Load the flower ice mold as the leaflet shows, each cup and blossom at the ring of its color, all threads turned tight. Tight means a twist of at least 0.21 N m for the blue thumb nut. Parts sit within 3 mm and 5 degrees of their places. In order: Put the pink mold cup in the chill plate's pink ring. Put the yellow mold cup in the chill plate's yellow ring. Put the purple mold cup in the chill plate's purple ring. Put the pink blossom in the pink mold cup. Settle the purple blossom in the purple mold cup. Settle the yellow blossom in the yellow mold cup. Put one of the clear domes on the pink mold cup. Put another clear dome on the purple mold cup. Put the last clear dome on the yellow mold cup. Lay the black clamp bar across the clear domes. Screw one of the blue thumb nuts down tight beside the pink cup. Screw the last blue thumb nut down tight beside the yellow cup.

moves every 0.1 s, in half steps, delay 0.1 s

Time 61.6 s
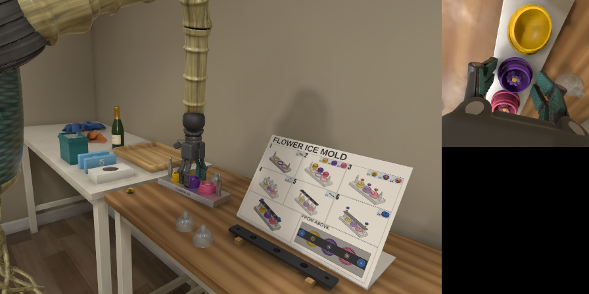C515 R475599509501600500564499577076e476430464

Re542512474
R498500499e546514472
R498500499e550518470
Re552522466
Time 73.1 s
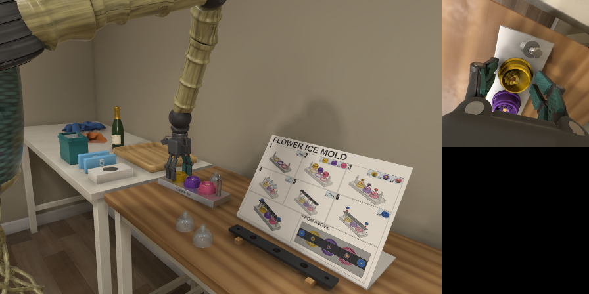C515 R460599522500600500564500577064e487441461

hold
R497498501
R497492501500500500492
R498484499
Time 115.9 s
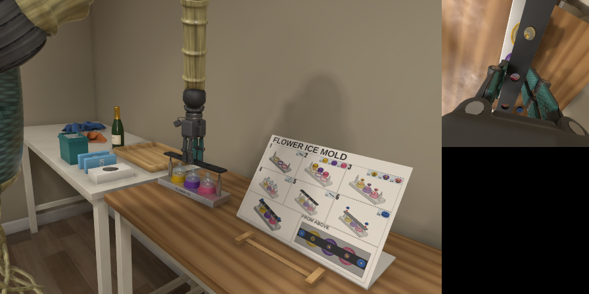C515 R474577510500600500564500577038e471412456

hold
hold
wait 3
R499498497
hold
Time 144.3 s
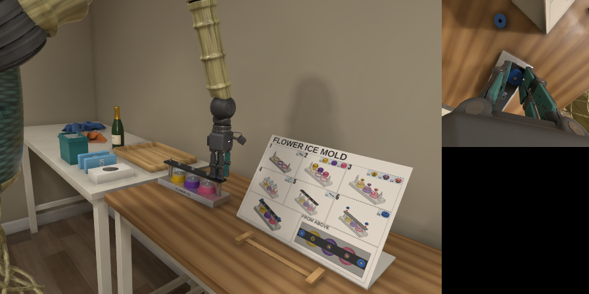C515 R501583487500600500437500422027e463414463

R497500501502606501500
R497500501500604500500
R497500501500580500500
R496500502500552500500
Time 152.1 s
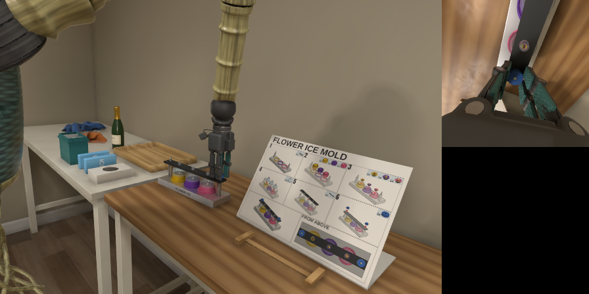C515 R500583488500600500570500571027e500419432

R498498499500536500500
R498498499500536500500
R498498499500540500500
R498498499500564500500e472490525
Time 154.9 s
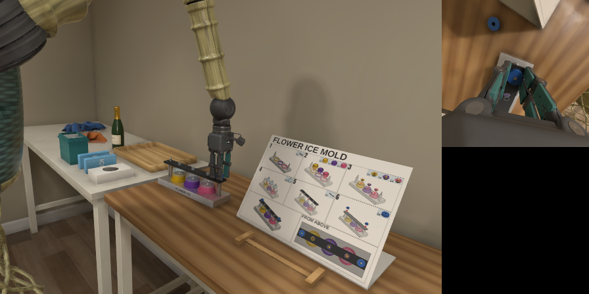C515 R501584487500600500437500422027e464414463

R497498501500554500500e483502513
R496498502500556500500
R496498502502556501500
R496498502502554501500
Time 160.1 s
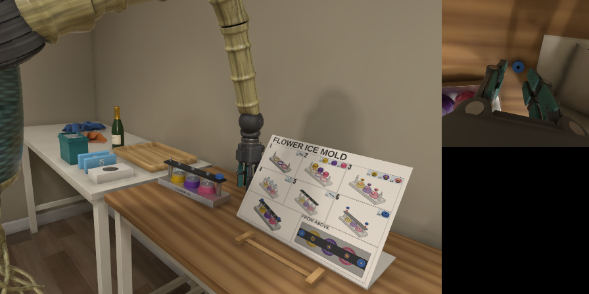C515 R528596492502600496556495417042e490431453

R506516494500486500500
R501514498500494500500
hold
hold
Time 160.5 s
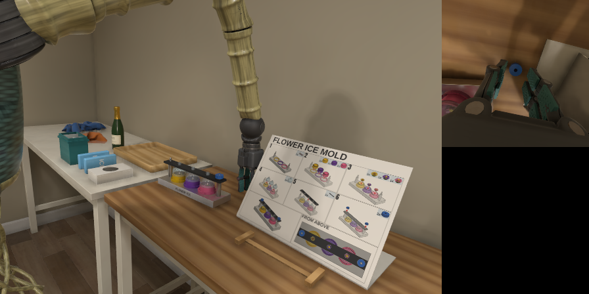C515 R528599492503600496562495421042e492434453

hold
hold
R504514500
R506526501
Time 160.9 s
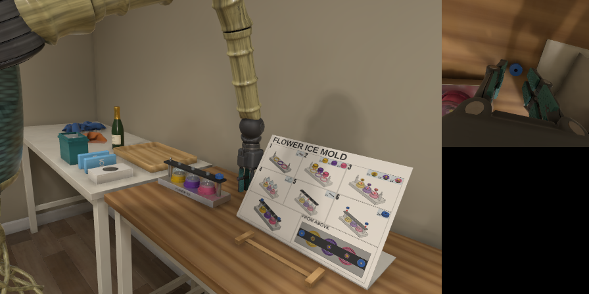C515 R529600492503600496562495421042e492435453

R504532500
R502530501
R500522500
R498512499
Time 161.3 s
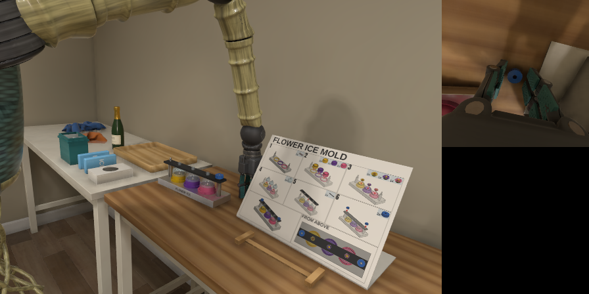C515 R530606492503600496562495421042e494440455

hold
hold
hold
R500500500500500500478
hold
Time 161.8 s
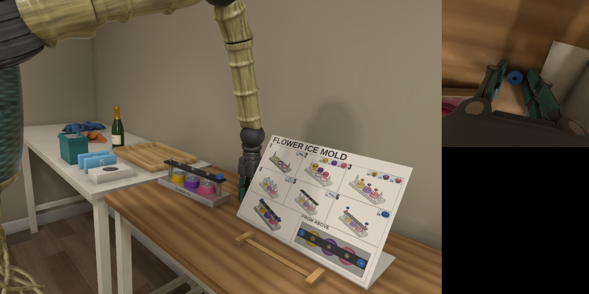C515 R529607492503600496562495421042e494440455

hold
hold
R497490501
R497476501
R495462504500490500490
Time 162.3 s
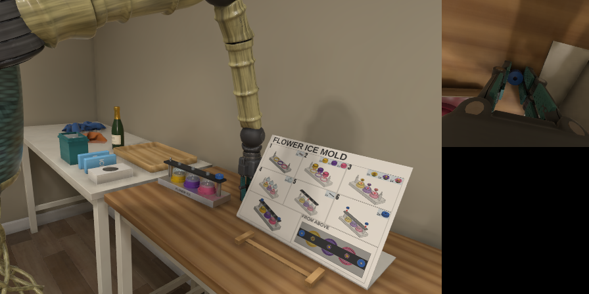C515 R529606492503600496562495421027e494440455

R489454510498474499500
R482450517498456499500
R476448520500444500500
R472448523502440501500
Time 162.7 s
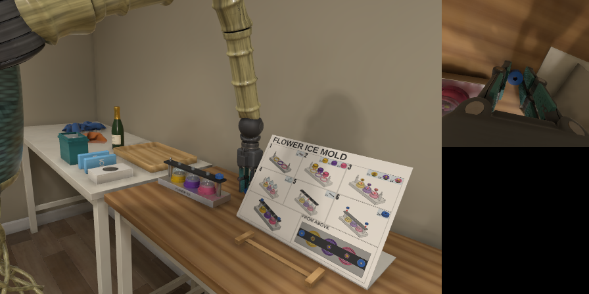C515 R527596494504600497578495438027e492430451

R470452519499438502500
R466460521499436502500
R463466522500436500500
R458472521500436500500e509484475
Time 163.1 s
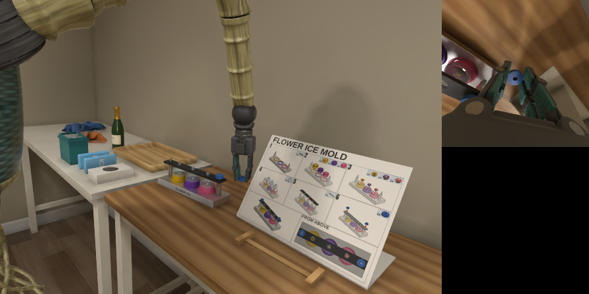C515 R520586499504600499598496480027e492423446

R458476521500436500500e513488475
R458482519499436502500e512494481
R457486520499436502500
R455488519499438502500
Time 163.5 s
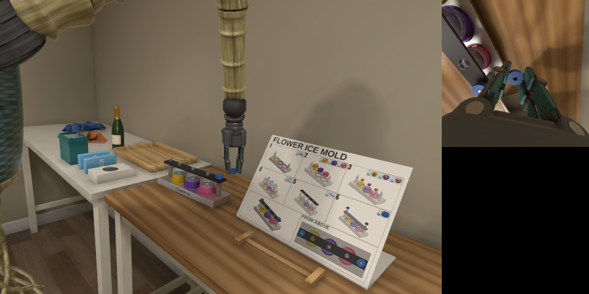C515 R512582503504600500597496523027e493421443

R456490517499438502500
R457492516502436501500
R457492516502436501500
R456492517499436502500
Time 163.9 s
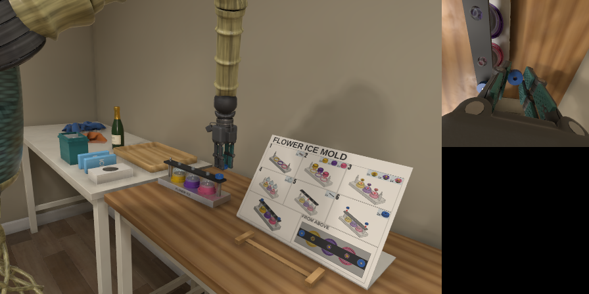C515 R502580507503600502572497569027e496422440

R456494517497436501500
R457496516500438500500
R456494515500438500500e519516488
R456492515499436502500e519516488
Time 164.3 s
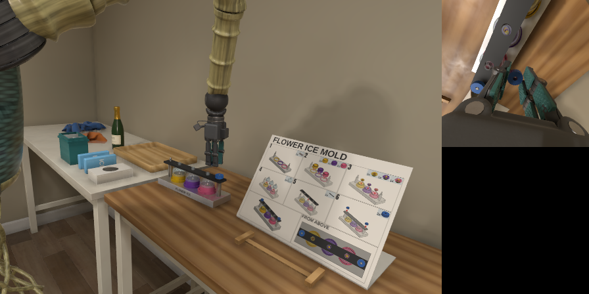C515 R494579510501600502538498593027e498424439

R458490514499436502500e516518493
R457490516500436500500e513514494
R457488516500436500500
R456488515500438500500
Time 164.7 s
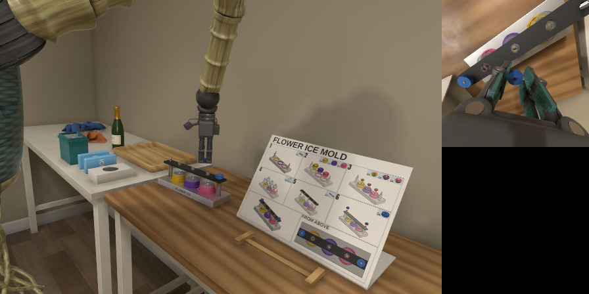C515 R484577514500600502484498599027e502427437

R456488515500438500500
R454488516500436500500
R454486516498436499500
R453486518498436499500e503514507
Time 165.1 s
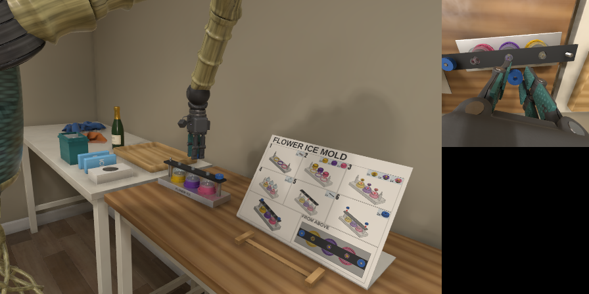C515 R474574517499600501441499580027e502429439

R453486518500436500500
R452486517500436500500
R449486518500436500500
R448486519500440500500
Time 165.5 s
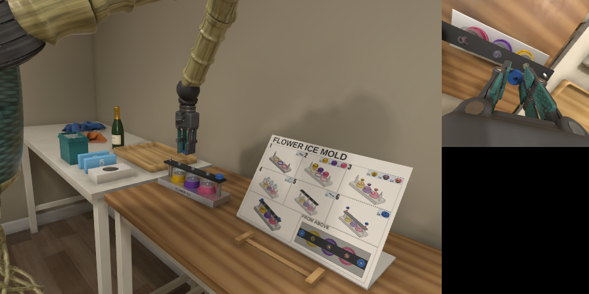C515 R464571521500600500410499544027e501432441

R447488521500442500500e493514519
R451494519500448500500e492514521
R456500517500456500500e491516522
R465506514500464500500
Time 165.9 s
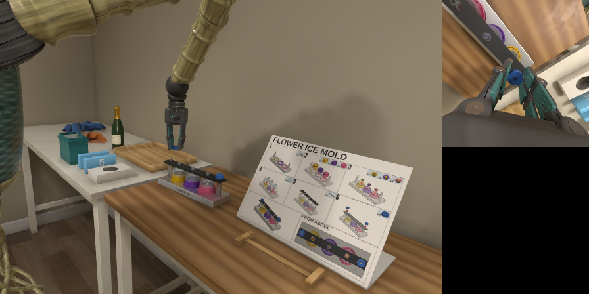C515 R454569525500600500400500504027e499435446

R476516509500472500500
R486520503500484500500
R494516501
R500510500
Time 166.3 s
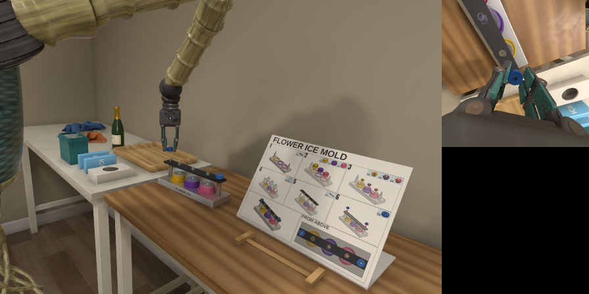C515 R449572527500600499401500487027e498437449

hold
R498500499
R498500499500498500500
hold
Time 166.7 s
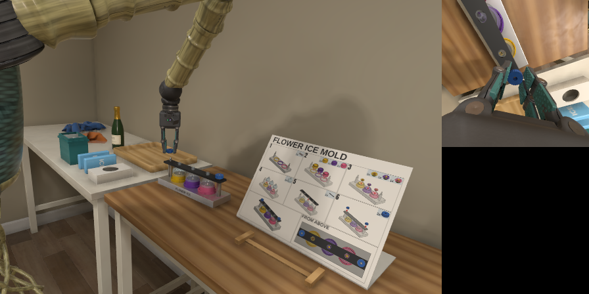C515 R449573527500600500401500487027e498438449

hold
R499500502
R499502506
R499504509
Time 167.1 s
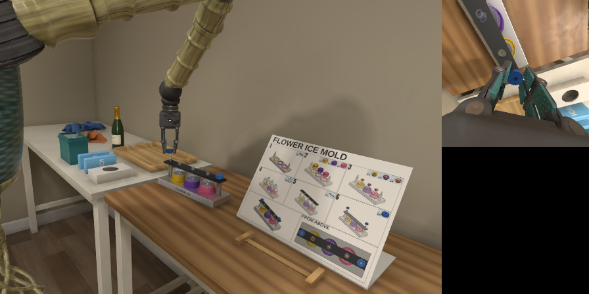C515 R449574527500600500401500486027e498438450

R501506510
R501508510
R500506507
R499506506
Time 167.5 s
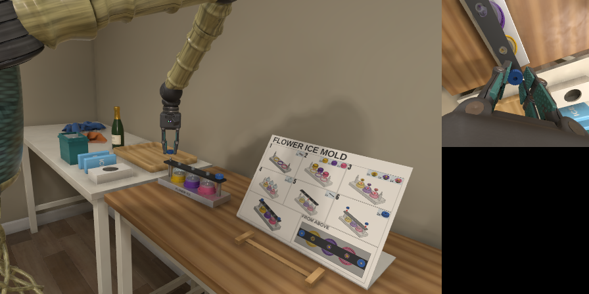C515 R449575529500600499401500486027e497440451

R499508506
R500510504
R500510504
R501510503
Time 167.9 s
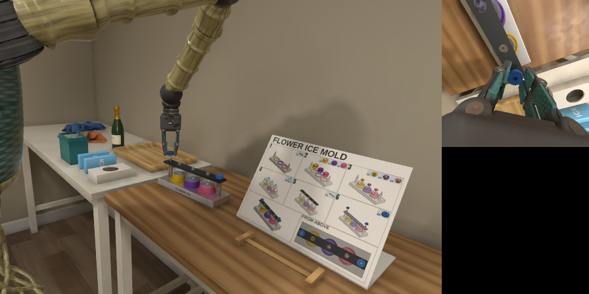C515 R449577531500600500401500486027e496441453

R499510502
R499510502
R500510500
R500510500e503510502
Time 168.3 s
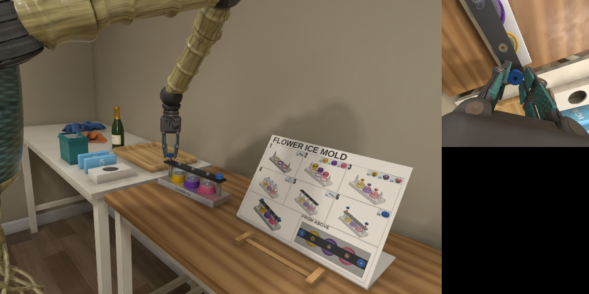C515 R449580531500600499401500486027e496443454

R500510500e503510502
R500510500e501508503
R498512499e498504503
R498510499e497504505
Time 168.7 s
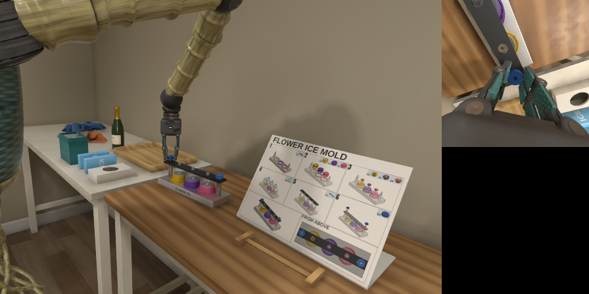C515 R449582531500600500401500486027e496444454

Re501506503
hold
hold
R498502499500524500500
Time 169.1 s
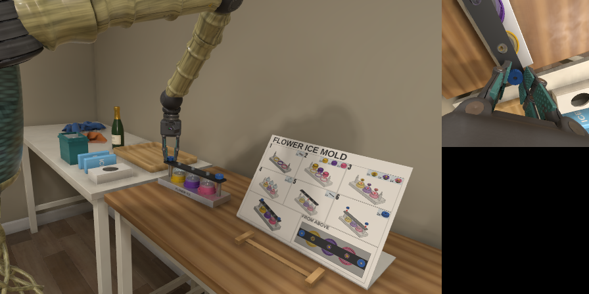C515 R449582531500600500401500486027e497445454

R498502499500550500500
R498502499500576500500e478480512
R498502499500596500500
R498502499500606500500e465470518
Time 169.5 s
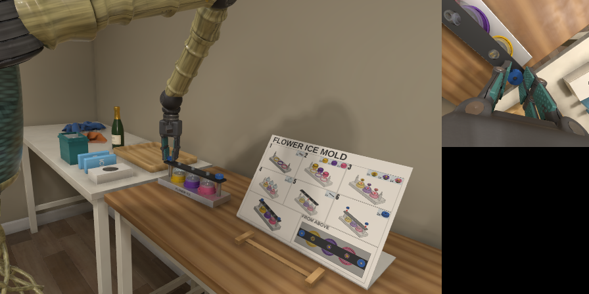C515 R449582531500600500407500538027e492440457

R498502499500610500500
R501502498499612502500
R501502498499612502500
R501502498498610499500e450468523
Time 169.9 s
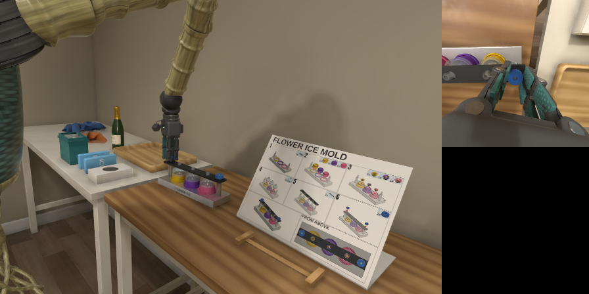C515 R449583531499600500464499593027e483433461

R499502497498608499500
R499502497500584500500
R499502497498554499500
R500502496498540499500
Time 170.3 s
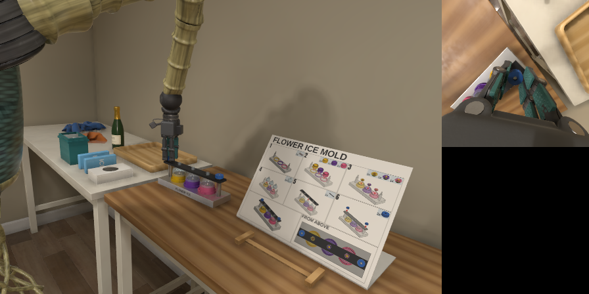C515 R449583531500600501526499597027e474427465

R500502496500536500500
R500502496499536502500
R500502496497540501500
R500502496497564501500
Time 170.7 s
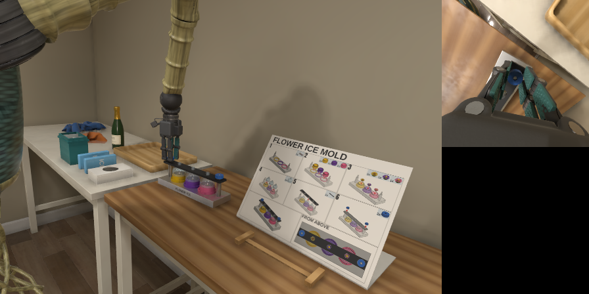C515 R449583531500600501549499587027e470426466

R500502496497592501500
R498502496498608499500
R498502496498612499500
R498502496497610501500
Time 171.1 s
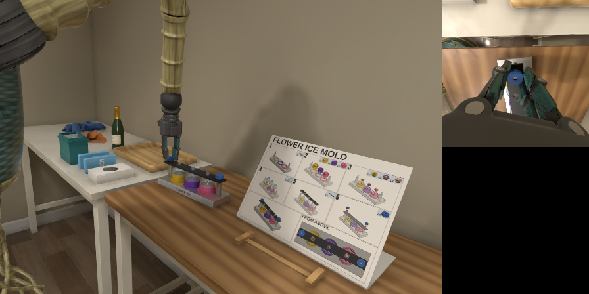C515 R450583531500600501596500527027e455420472

R499502494499610502500
R498502496499610502500e443494519
R496502495499612502500
R496502495499610502500
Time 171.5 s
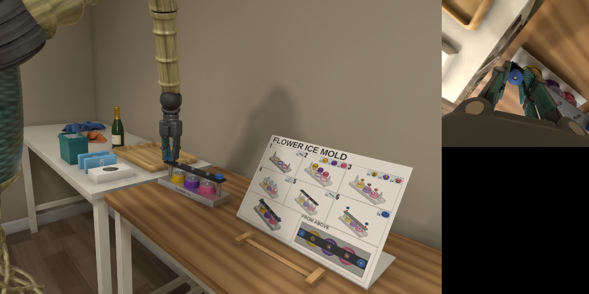C515 R450583531500600501590500456027e445419475

R496502495499610502500
R495502497499610502500
R495502497499612502500
R495502497499612502500
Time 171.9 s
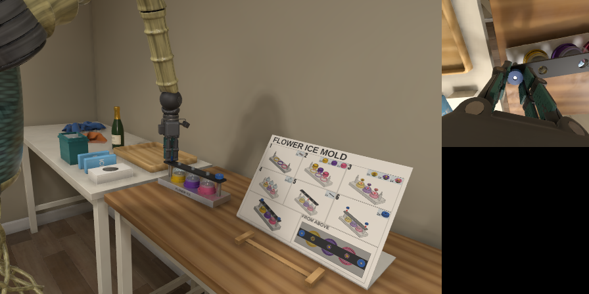C515 R450583531501600501519500402027e428418479

R495502497499610502500
R495502497499604502500e452510513
R495502497499600502500e474508507
R497502498501598503500e493504503
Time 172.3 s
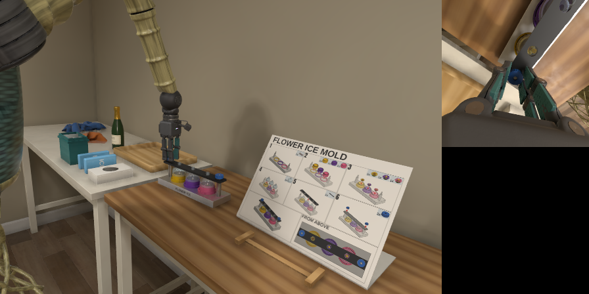C515 R450583531501600500451500413027e419420482

R497502498501596503500e499502502
R496502500501596503500e504502500
R496502500499598502500e502502501
R496502500501596503500e507500500
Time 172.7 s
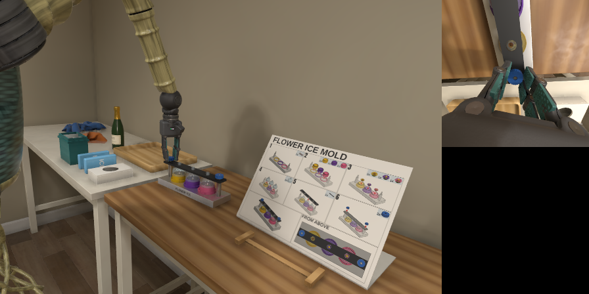C515 R450583531501600500406501466027e417420482

R496502500501580503500e513500498
R496502500501560503500e513500498
R497502498499534502500
hold
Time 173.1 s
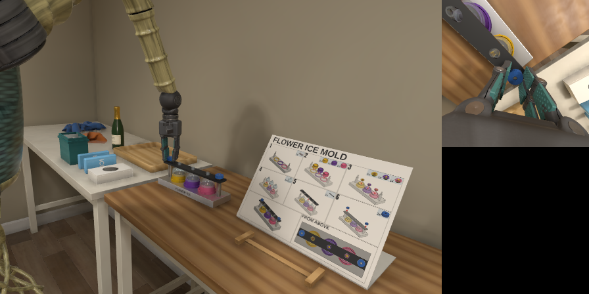C515 R450583531501600500402501520027e417420482

hold
R500500500500500500500
hold
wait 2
R498500499499476502511
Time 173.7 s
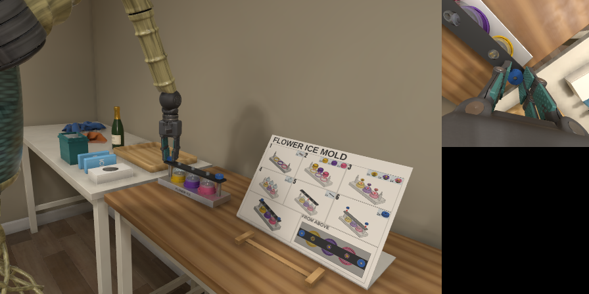C515 R450583531501600500402501521027e417420482

R498502499499450502500
R498502499500424500500
R498500499500404500500
R500498500500396500500e566494485
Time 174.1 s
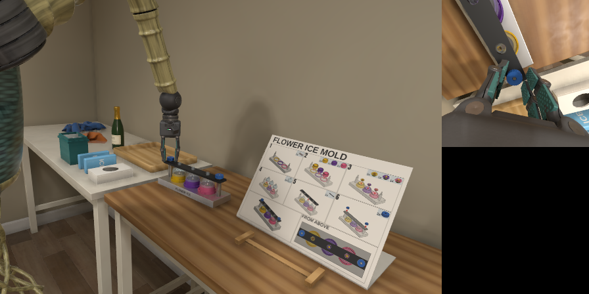C515 R449583531500600500405500469038e426419480

R500500500500396500500
R500500500500396500500
R499500502500396500500
R499500502500398500500e560504483
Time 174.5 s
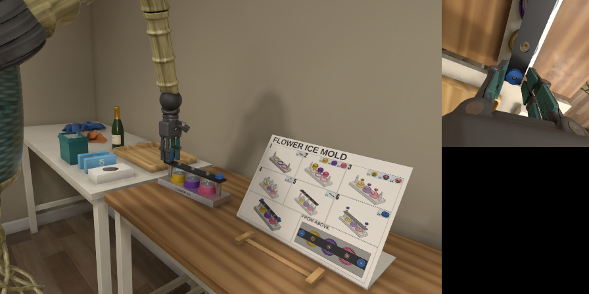C515 R449583531500600500455500411038e439418477

R498500499500396500500
R499500497500394500500e565508479
R501500498500396500500
R500500500500398500500
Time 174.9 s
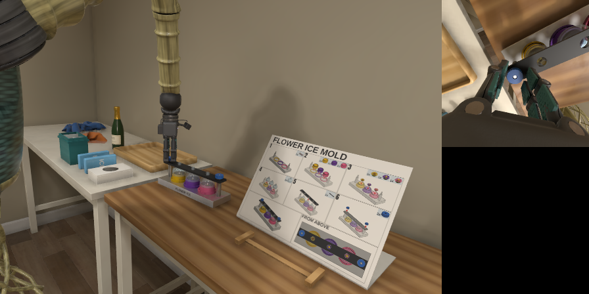C515 R449583531500600500522500402038e449420474

R500498500501396498500e565516479
R500500500501396498500
R500500500500396500500
R500500500500396500500
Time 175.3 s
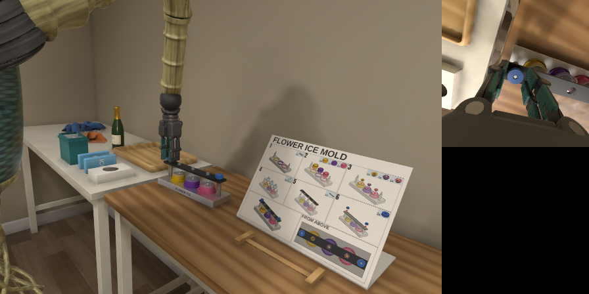C515 R449583531500600500589500455038e466424468

R500500500500396500500e565530475
R498500499500396500500
R500500500500396500500e560534476
R498500499500394500500e557536477
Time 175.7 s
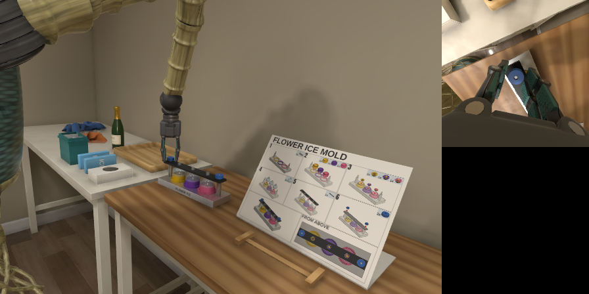C515 R449583531500600500595500531038e479431463

R498500499501394498500
R500500500501396498500e546534479
R500500500500396500500
R500500500500396500500e542536479
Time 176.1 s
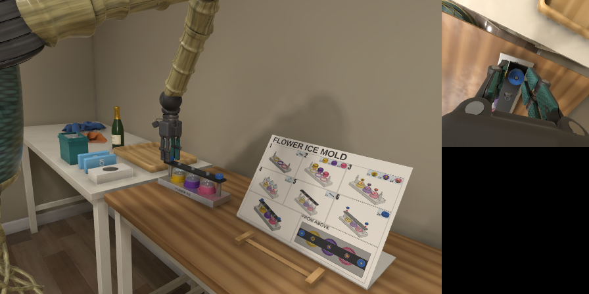C515 R449583531500600500554500584038e487436460

R499500497500396500500
R499500497500396500500e531532484
R497500501500394500500
R500500500501394498500e527530486
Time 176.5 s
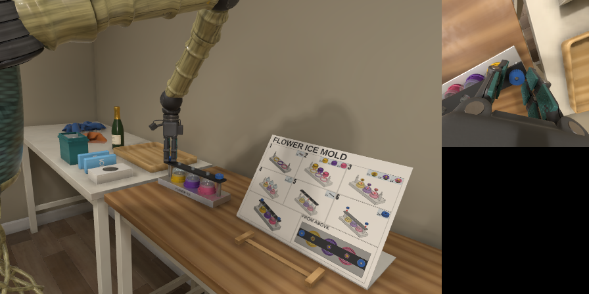C515 R449583531500600500469500595038e496445455

R500500500501396498500
R500502500500396500500e522528488
R500500500500394500500
R498500499500396500500e519524488
